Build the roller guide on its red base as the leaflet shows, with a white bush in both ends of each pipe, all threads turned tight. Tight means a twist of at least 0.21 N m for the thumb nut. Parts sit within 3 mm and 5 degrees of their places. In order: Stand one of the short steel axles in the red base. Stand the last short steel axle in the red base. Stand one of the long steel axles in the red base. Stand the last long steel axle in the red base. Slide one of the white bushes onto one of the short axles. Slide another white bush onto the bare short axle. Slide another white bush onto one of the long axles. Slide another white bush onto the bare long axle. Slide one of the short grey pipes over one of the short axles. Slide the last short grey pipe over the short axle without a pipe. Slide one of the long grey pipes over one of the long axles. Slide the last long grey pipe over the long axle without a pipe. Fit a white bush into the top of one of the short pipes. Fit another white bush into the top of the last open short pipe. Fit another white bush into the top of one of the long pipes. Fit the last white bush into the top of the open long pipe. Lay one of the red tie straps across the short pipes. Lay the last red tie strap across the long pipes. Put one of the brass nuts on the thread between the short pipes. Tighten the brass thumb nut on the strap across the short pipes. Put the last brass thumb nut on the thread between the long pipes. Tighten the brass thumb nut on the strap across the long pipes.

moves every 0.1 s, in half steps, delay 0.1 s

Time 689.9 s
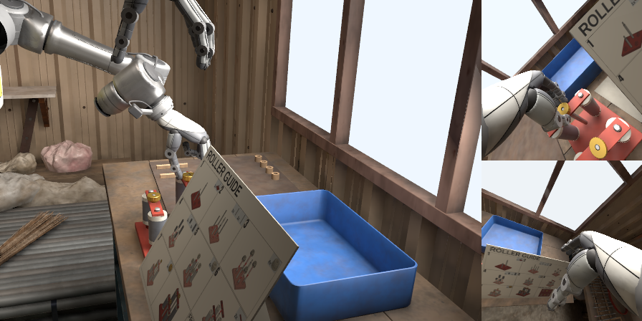C519 R472525430500600500600500492104t509490633i525612635m507613635r489613631e388513381 L474602511500600501400500504023t515470634i525431635m507430634r489457567e436561601

L498498504498612500500t501487497i499506498r500499497
L500498504498614500500t500487497r500499497e499434558
L500498504498608502500t500488497i499507498r500499497
L500498504496598502500t500488497r500499498e516410505
L502498504496592502500t500488497
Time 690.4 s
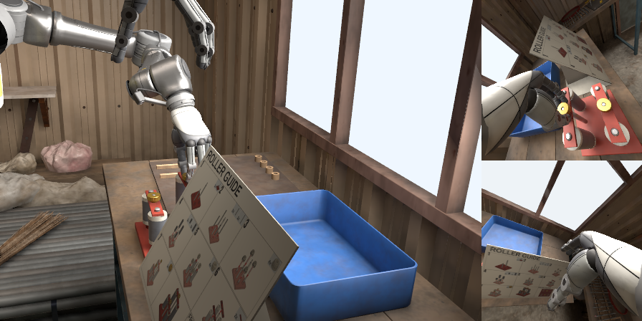C519 R472525430500600500600500492104t509490633i525612635m507613635r489613631e388512381 L474602512501600502452499588022t515469634i526431635m506430635r489456562e436545618

L502498504498588500500t500488497r500498499
L500498502498588500500t500488497
L500498502498594502500t500488497
L500496502500602502500t499489497
L498496500500610502500t499489497
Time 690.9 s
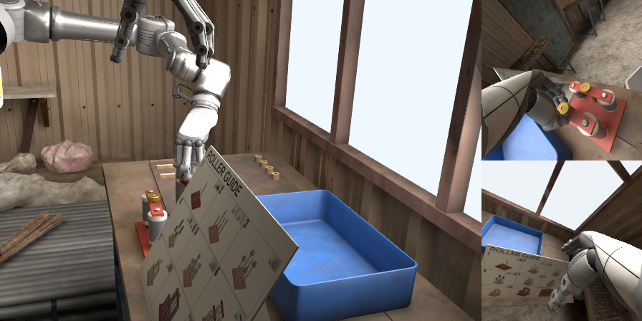C519 R472525430500600500600500492104t509490633i525612635m507613635r489613631e388513381 L474602512501600500534500594022t515468634i526430636m506430635r489453561e440538608

L498498500500612502500t499490497i499509497e516500362
L496498500500592502500t499494499i499505499m500503499e510484379
L496496500502546500500t500499500i500501500m500501500
L496496502502492500500t500501500i500499500m500499500
L496498504502438500500i500499500e495500565
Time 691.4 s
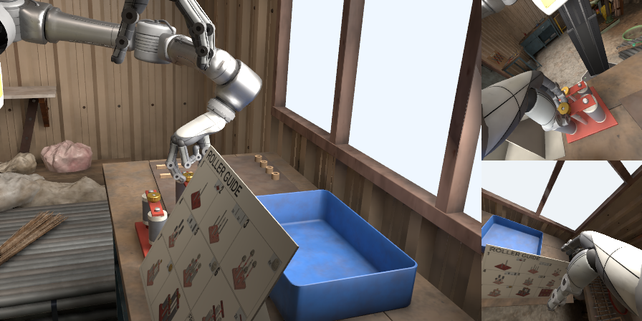C519 R472526430500600500600500492104t509490633i525612635m507613635r489613631e388512381 L475602512499600499592501540023t515469634i526429636m506430635r489453561e443538583

L498500504500402498500i500498500m500498500
L498498504498390498500t500500499m500498500e485486614
L496496502498394500500t500502500i499497500m500497500
L496496500498406500500e486460569
L498498500498418498500e490442547
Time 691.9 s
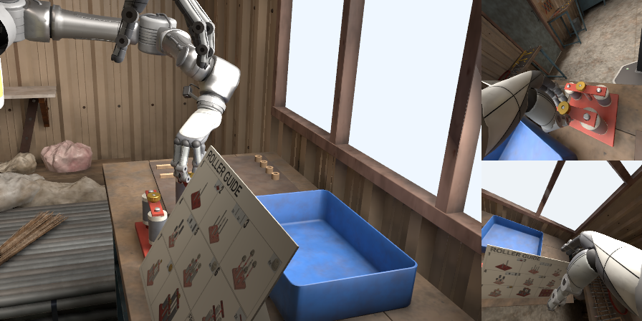C519 R472525431500600500600500492104t509490633i525612635m507613635r489613631e388512381 L475602512500600501534499594028t515470634i526426636m506426635r489453561e441534607

Re508506503 L496498500498422498500t500501500m501500500r500502505e491456533
Re508506503 L492500501496426500500t500501500r500503507e487522535
L492498501496428498500t500501500i500501499r500503507e483590534
L496500504498416498500r500501505e481616518
L500498502500400498500r500500503
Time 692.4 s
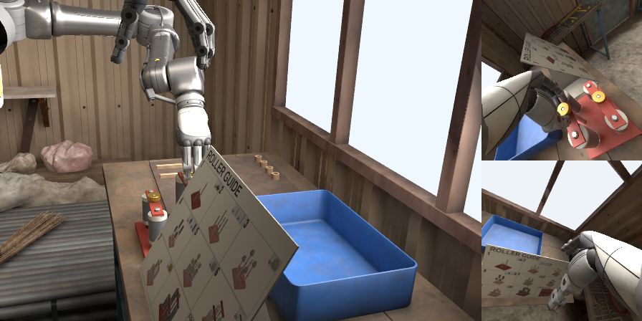C519 R472526430500600500600500492104t509490633i525612635m507613635r489613631e388513381 L474602512500600501463499593031t515472634i525425636m507425635r489456567e438534618

L500498500500392498500r500500502
L498498498500388496500i500499500r500500502
L498498498500388498500t500497500i500503500m500503500
L498498500502388498500t501496500i500504500m500505500e512540399
L498498502504418498500
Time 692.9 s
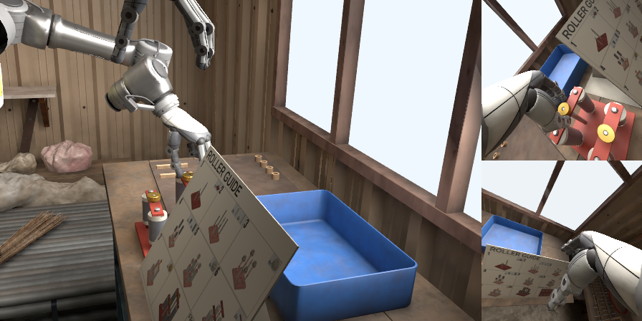C519 R472525430500600500600500492104t509490633i525612635m507613635r489613631e388513381 L474602512500600499402500521030t515472634i525426635m507426635r489457571e437555607

L498496500504462498500t500501500i500504500m500504500
Lt500496499i500501500m500501500
Lt501490498i500502500m500503499r500500497
Lt501485497i499503499m499504498
L498498502500528500500t501488497r500500497
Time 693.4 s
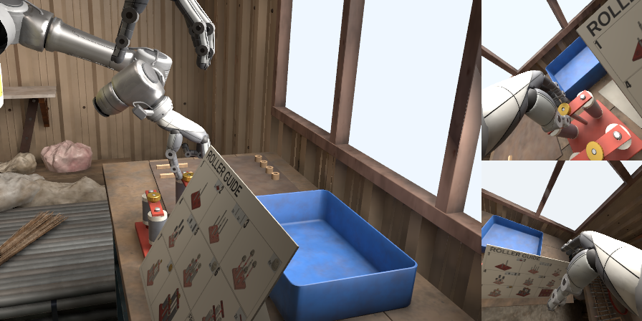C519 R472525430500600500600500492104t509490633i525612635m507613635r489613631e388513381 L474602512500600500401500483025t515471634i526430635m507430635r489457571e438558596

L500498502500574500500t501491498i499502499m500503499r500500497e498472568
L500498504500602500500t500490498i500503499r500500497
L498498504498610500500t501488497i500503499m500504498r500500497e489456587
L498498504498612500500t501488497i500504499r500499497
L498498502498612500500t500488497r500499497
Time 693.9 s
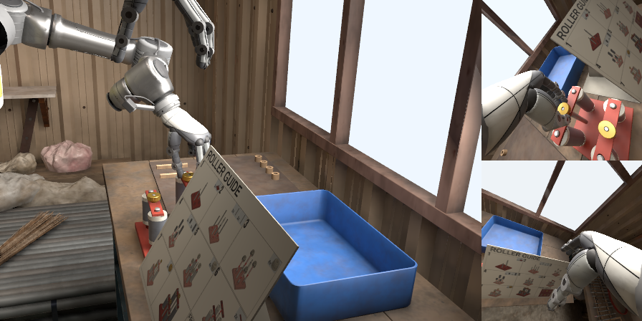C519 R472525431500600500600500492104t509490633i525612635m507613635r489613631e388513381 L474602512500600501412500548024t515470634i525430635m507430635r489457566e437550612

L498498502496604502500t500489497r500499497e508414519
L500498502496592502500t500489497r500499497
L502498504498582500500t500489497
L502496504498578500500t500489497r500499499e511484469
L500496502498580500500t500490498i499506499r500498499e511542459
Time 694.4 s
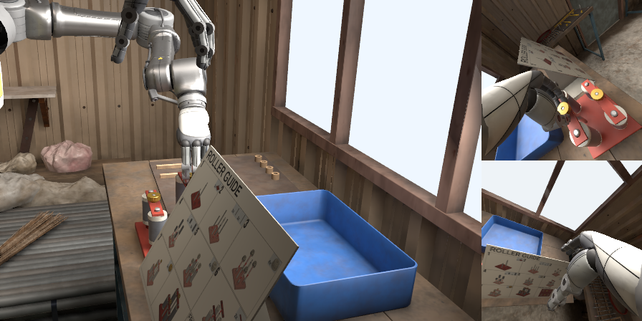C519 R472525430500600500600500492104t509490633i525612635m507613635r489613631e388513381 L474602512501600501484499599023t515469634i526430635m506430634r489455561e439530616

L498498500498586502500t499491498i499507498
L496496500500598502500t500490498i499508498m500505499
L496496500500608502500t499490498
L496498500500612502500t499490498
L494496502500602502500t499493498i499506498m500504498
